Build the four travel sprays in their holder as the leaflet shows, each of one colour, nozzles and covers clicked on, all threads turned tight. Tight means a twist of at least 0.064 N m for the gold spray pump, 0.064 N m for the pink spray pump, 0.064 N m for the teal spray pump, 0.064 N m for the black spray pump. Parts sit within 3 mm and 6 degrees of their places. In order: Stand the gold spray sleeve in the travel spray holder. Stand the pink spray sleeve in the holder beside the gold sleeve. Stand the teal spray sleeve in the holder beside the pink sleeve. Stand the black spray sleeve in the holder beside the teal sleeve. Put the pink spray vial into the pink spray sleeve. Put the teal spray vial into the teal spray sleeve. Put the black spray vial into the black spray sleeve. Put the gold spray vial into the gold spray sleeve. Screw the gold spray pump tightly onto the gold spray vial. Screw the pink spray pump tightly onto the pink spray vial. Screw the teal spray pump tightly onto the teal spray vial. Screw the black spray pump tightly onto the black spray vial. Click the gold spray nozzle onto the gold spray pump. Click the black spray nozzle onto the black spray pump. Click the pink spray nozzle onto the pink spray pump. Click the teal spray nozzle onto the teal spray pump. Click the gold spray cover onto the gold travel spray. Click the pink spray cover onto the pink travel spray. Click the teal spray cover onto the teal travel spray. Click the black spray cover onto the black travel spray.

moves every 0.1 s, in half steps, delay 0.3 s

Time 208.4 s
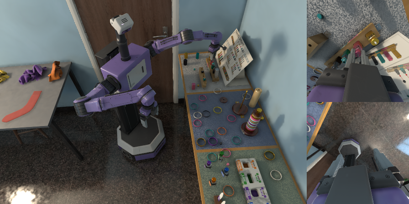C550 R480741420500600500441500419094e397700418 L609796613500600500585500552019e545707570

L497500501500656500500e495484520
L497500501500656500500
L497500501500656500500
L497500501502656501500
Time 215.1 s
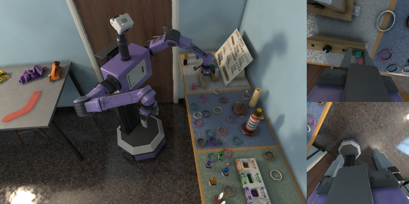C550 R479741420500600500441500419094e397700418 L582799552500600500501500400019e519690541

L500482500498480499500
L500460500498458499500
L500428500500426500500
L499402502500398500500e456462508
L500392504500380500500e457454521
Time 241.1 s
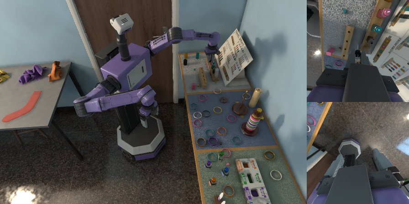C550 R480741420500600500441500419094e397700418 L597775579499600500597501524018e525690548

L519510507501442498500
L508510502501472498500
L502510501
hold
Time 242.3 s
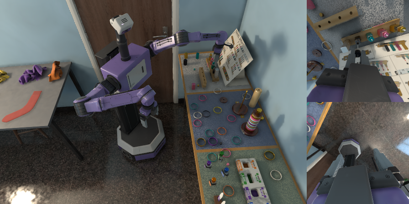C550 R479741420500600500441500419094e397700418 L609777584500600500547500588019e535699552

L499570502
L500572500
L500564500
L500548500
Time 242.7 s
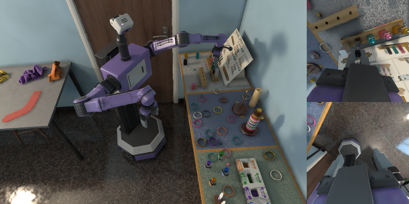C550 R479741420500600500441500419094e397700418 L609784584500600500547500588019e536701552

L500534500500508500500e510520498
L500520500500550500500e506510501
L500508500500598500500e502500505
L498502499500634500500e501490512
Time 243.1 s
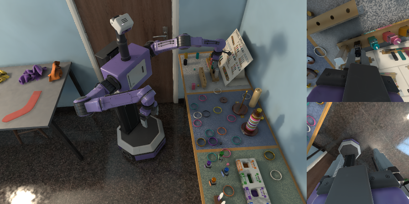C550 R479741420500600500441500419094e397700418 L609795584500600500547500588019e539706551

L498502499500650500500
L498502499499654502500e501488516
L500502500499656502500
L500502500499656502500
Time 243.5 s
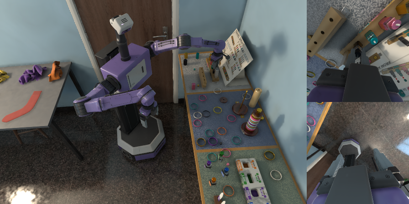C550 R479741420500600500441500419094e397700418 L609795584500600500585500552019e539706552

L500502500500656500500e501486521
L500500500500656500500
L500500500500656500500
L500500500500656500500e500484524
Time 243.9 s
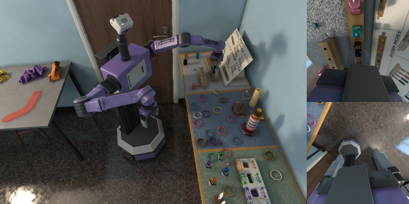C550 R479741420500600500441500419094e397700418 L609795584500600500594500467019e539704555

L500500500500656500500
L500500500500656500500
L500500500500656500500
L500500500500654500500e501484536
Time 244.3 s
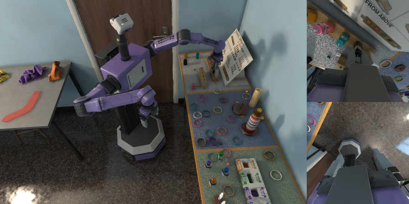C550 R479741420500600500441500419094e397700418 L609796584500600500533500406019e539701559

L500500500500656500500
L500500500500656500500
L498500499500656500500
L500500500500654500500e498488546
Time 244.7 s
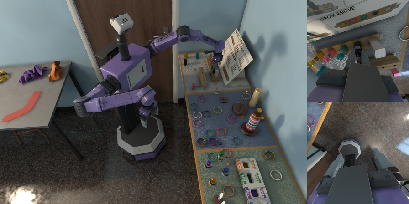C550 R479741420500600500441500419094e397700418 L609796584500600500447500415019e539698565

L500500500500654500500
L500500500500656500500
L500500500500656500500
L500500500500656500500e498498555
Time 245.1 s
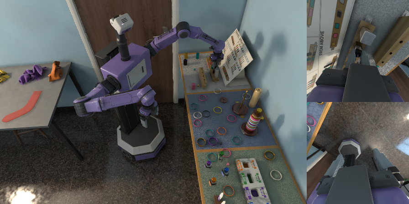C550 R479741420500600500441500419094e397700418 L609796584500600500401500488019e539696572

L500500500500656500500
L501500498500654500500
L499500497500646500500
L499500497500606500500
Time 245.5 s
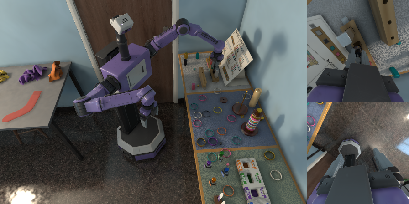C550 R479741420500600500441500419094e397700418 L609796584500600500437500577019e539695583

hold
hold
hold
hold
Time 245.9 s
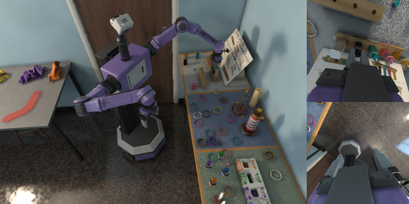C550 R479741420500600500441500419094e397700418 L609796584500600500496500600019e538696590

L500500500
L500500500497500501510
hold
hold
hold
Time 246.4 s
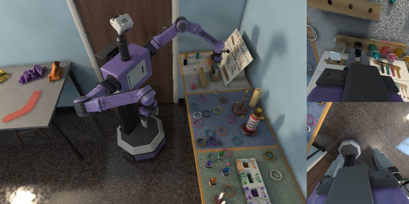C550 R479741420500600500441500419094e397700418 L609796584500600501500499600019e538696591

L500498500500474500500
L500498500500426500500e502492463
L500500500500382500500
L500500500500356500500
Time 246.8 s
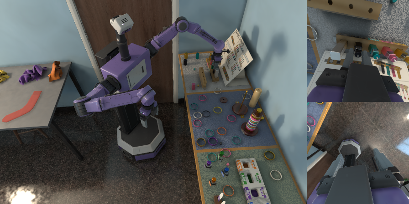C550 R479741420500600500441500419094e397700418 L609796584500600499500501600029e538696591

L500500500500348500500
L500498500500344500500
L499498502500344500500e501504438
L500500500500344500500
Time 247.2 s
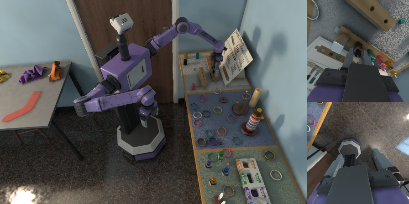C550 R479741420500600500441500419094e397700418 L609796584500600499449501586029e539695585

L498500499500346500500
L501500498500346500500
L500500500500346500500
L500500500499344502500e502516454
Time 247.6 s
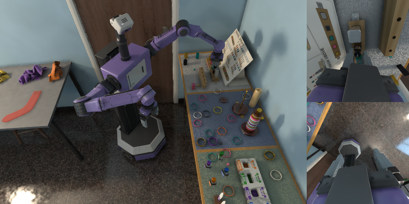C550 R479741420500600500441500419094e397700418 L609796584500600500400500503029e539696573

L500500500499344502500
L500500500500344500500
L500500500500346500500
L498498499500346500500e499518464
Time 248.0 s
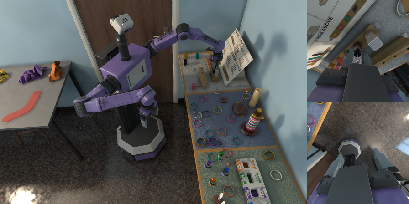C550 R479741420500600500441500419094e397700418 L609796584500600500426500432029e539697567

L498500499500346500500
L500498500500344500500
L500500500500344500500e499518473
L500500500500344500500
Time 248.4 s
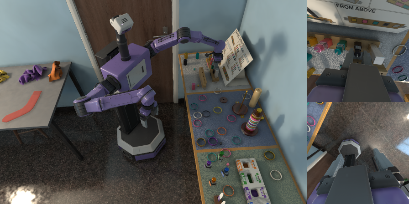C550 R479741420500600500441500419094e397700418 L609796584500600500506500400029e539700561

L500500500500344500500
L500500500500344500500e500516480
L500500500498344499500
L500500500500344500500e500518480
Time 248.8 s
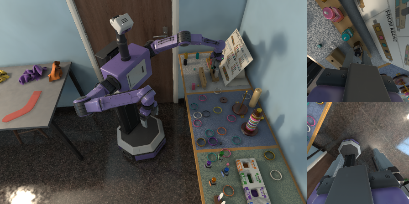C550 R479741420500600500441500419094e397700418 L609796584500600500582500442029e539703556

L500500500500344500500
L500500500500346500500
L500500500500372500500e500512487
L500500500500418500500
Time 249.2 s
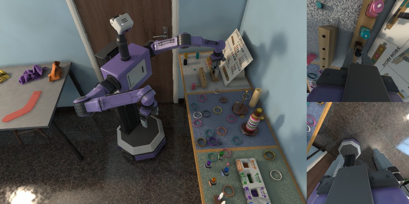C550 R479741420500600500441500419094e397700418 L609796584500600500596500528029e539705553

L500500500500462500484
hold
hold
hold
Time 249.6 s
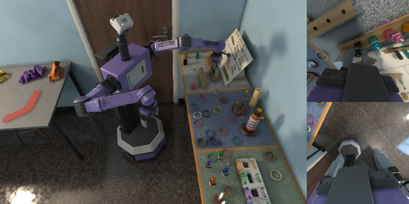C550 R479741420500600500441500419094e397700418 L609796584500600500551501586029e539708551

L500500500500528500500
L500500500500576500500
L500500500500620500500e499490511
L500500500500644500500
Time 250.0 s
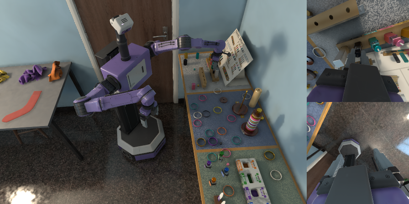C550 R479741420500600500441500419094e397700418 L609796584500600500547501588019e539708551

L500500500500652500500
L500500500500656500500e499486515
L500500500498656499500
L500500500498656499500e499486515
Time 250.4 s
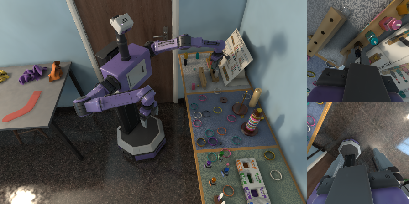C550 R479741420500600500441500419094e397700418 L609796584499600500590501543019e539706553

L500500500500656500500
L500500500500656500500
L500500500500656500500e500484524
L500500500500656500500
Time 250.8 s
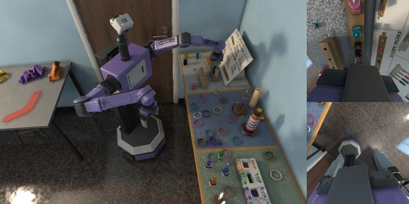C550 R479741420500600500441500419094e397700418 L609796584500600500594500467019e539704555

L500500500500656500500
L500500500500656500500e499482530
L500500500500656500500
L500500500499656502500
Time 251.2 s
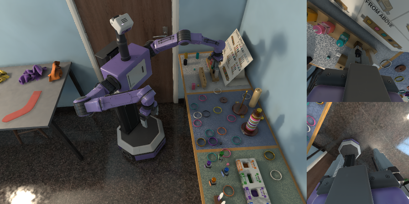C550 R479741420500600500441500419094e397700418 L609796584500600500533500406019e539701559

L500500500499656502500e499484539
L500500500499654502500
L500500500498654499500
L498500499498654499500
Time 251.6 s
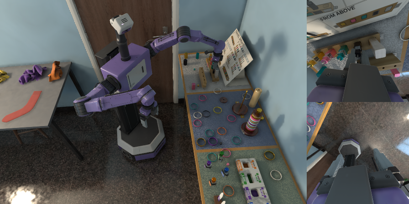C550 R479741420500600500441500419094e397700418 L609796584500600501438501422019e539698566

L498500499500656500500e499490548
L498500499500656500500
L500500500500656500500
L500500500499656502500e498498555
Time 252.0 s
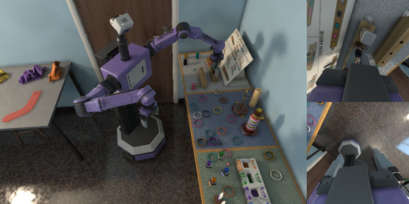C550 R479741420500600500441500419094e397700418 L609796584501600500400501499019e539695574

L500500500499656502500
L501500498500656500500
L501500498500628500500
L499500497500580500500
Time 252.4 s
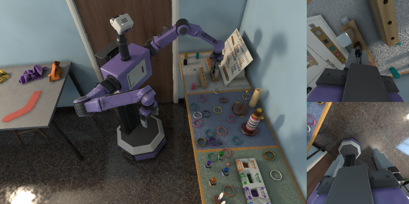C550 R479741420500600500441500419094e397700418 L609796584500600500428500570019e539695581

hold
L500500500498510499500
hold
hold
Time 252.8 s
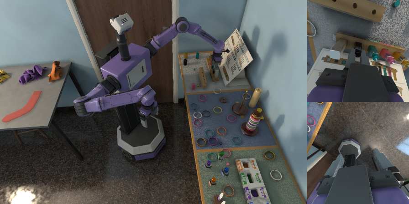C550 R479741420500600500441500419094e397700418 L609796584500600500498500600019e539696589

hold
L501500498500500500510
hold
hold
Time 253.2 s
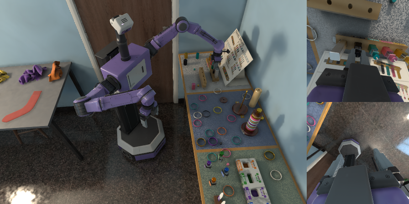C550 R479741420500600500441500419094e397700418 L609796584500600500500500600019e539696590

hold
hold
hold
hold
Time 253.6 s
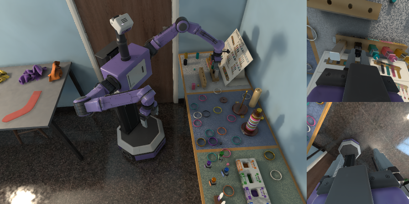C550 R479741420500600500441500419094e397700418 L609796584500600500500500600019e539696589

hold
L499500502500492500500
L499500502500450500500
L499500502500402500500
L498498499500366500500e501494443
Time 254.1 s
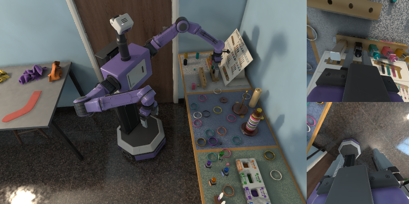C550 R479741420500600500441500419094e397700418 L609796584500600500500500600029e539696590

L498498499500350500500
L500498500500346500500
L500500500500344500500
L500500500500346500500
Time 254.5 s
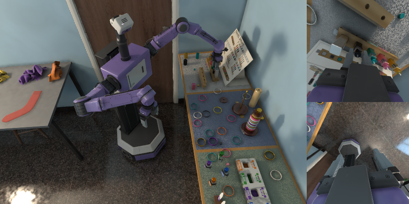C550 R479741420500600500441500419094e397700418 L609796584500600500459500591029e539695585

L500500500500346500500e502510444
L500500500500346500500
L500500500500344500500
L500500500500344500500
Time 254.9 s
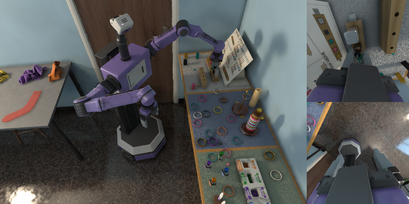C550 R479741420500600500441500419094e397700418 L609796584500600500403500525029e539695576

L500498500500344500500e501516456
L499500502500346500500
L500500500500346500500
L500500500500346500500e501520465
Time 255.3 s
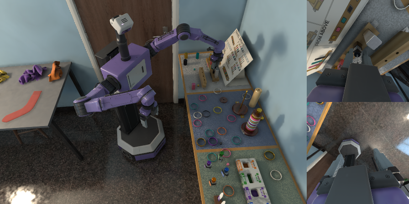C550 R479741420500600500441500419094e397700418 L609796584500600500427500432029e539698566

L500500500500344500500
L500498500500344500500
L498500499500344500500e499518473
L500500500498346499500
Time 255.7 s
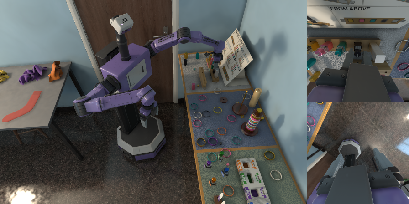C550 R479741420500600500441500419094e397700418 L609796584500600500495500400029e539700561

L500500500498346499500
L501500498500344500500e500516478
L500500500500344500500
L500500500500344500500
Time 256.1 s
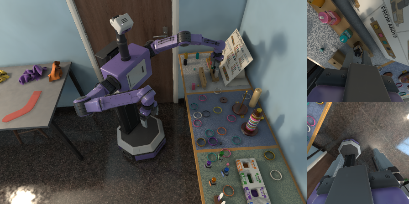C550 R479741420500600500441500419094e397700418 L609796584500600500575500434029e539703556

L500500500500352500500e499514484
L500500500500394500500
L500500500500442500484
hold
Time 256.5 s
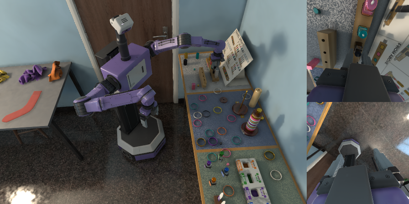C550 R479741420500600500441500419094e397700418 L609796584500600500596500527029e539706553

hold
hold
L500500500500508500500
L500500500500550500500
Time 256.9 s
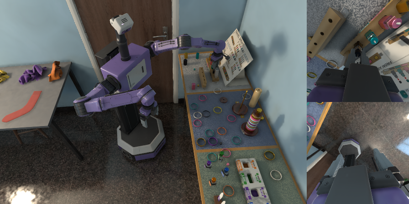C550 R479741420500600500441500419094e397700418 L609796584500600500580500559019e539707552

L500500500500598500500e500492509
L500500500500636500500
L500500500500650500500e500488513
L499500502500654500500
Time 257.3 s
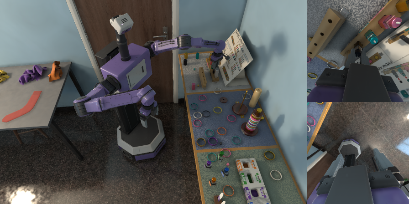C550 R479741420500600500441500419094e397700418 L609796584500600500588500548019e539706553

L500500500500656500500e499486517
L500500500500656500500
L500500500500656500500
L500500500500654500500e500484522
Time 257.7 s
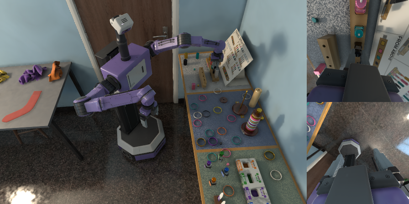C550 R479741420500600500441500419094e397700418 L609796584499600500597501477019e539705554

L500500500498656499500
L500500500498656499500
L500500500500656500500e501484531
L500500500500656500500
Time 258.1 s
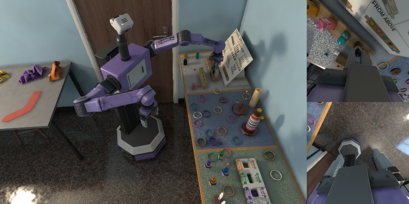C550 R479741420500600500441500419094e397700418 L609796584500600501543501410019e539702558

L500500500500656500500
L500500500500656500500e501486540
L500500500500654500500
L500500500500654500500
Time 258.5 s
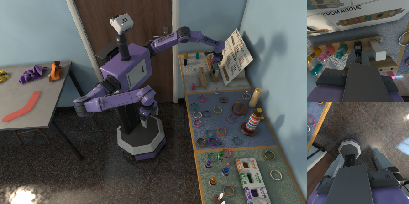C550 R479741420500600500441500419094e397700418 L609796584500600500457500410019e539699563

L500500500499654502500e500490547
L501500498499656502500
L501500498500656500500
L499500497500656500500
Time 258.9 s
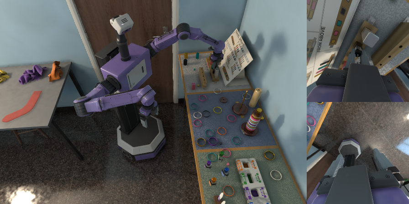C550 R479741420500600500441500419094e397700418 L609796584500600500403500477019e539697570

L498500499500656500500e498496555
L498500499500656500500
L500502500500648500504
L500502500498606499500
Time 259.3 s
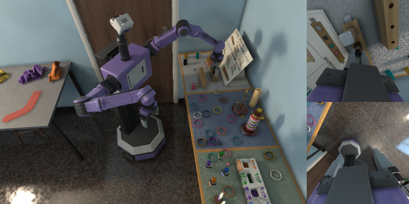C550 R479741420500600500441500419094e397700418 L609796584500600500428500569019e539695581

L500500500498558499500
hold
L500500500500506500500
hold
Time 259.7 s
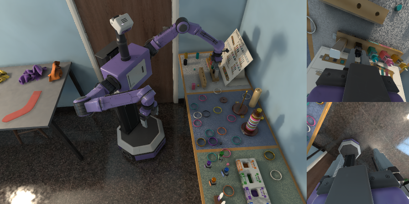C550 R479741420500600500441500419094e397700418 L609796584500600500496500600019e539696589

hold
hold
hold
L500500500500480500500
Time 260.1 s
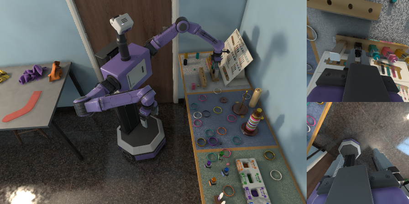C550 R479741420500600500441500419094e397700418 L609796584500600500501500600019e539696589

L500500500500462500500
L500500500500464500500
L500500500500478500500
hold
L500500500500498500513
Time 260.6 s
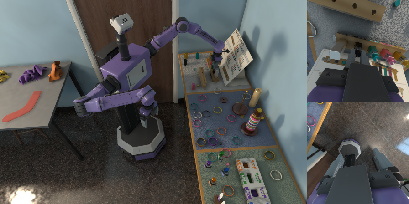C550 R479741420500600500441500419094e397700418 L609796584500600500486500599019e539696588

hold
hold
hold
L500496500500496500500
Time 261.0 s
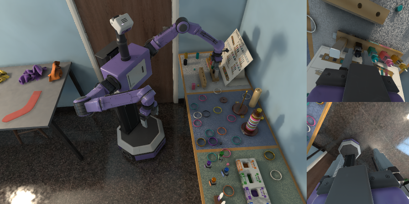C550 R479741420500600500441500419094e397700418 L609796584500600500483500598032e539695587

L500480500500482500500
L500458500500462500500
L499432497500432500500
L492420494500408500500
L474432476500392500500
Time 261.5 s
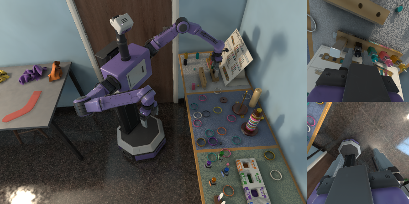C550 R479741420500600500441500419094e397700418 L609796584500600500480500598032e539695587

L451458459500386500500
L424482435500382500500
L405494420500382500500e434450402
L393498409499382502500e423456392
